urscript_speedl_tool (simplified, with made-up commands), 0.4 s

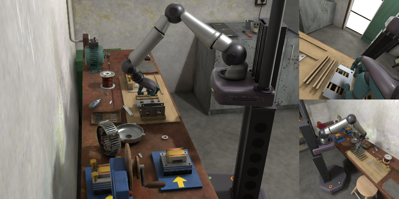R 4 907 1796, -5 97 24, 99 1 15, 27, tips 16 18 107, 16 76 108, 6 43 75, -10 40 66, -22 39 60. Base. Camera 994, 1 46 89, 100 -2 0

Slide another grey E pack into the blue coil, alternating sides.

speedl(in_tool([-0.019, 0.002, 0.085, -0.01, 0.02, 0.00]), a=5)
rq_move(183)
set_thumb([0.000, 0.000, 0.000])
set_index([0.000, 0.000, 0.000])
set_middle([0.000, 0.000, 0.000])
set_ring([0.000, 0.000, 0.000])
set_little([0.000, 0.000, 0.000])
set_base([0.000, 0.000, 0.000])
